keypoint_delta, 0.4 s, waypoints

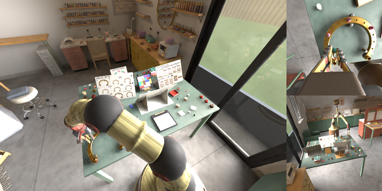R -395 801 316, 1 100 0, 95 -1 32, 15. Base. Camera 949, 0 72 70, 100 -1 0

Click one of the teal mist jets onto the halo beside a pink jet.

R455531504509500508483500498 B500500500
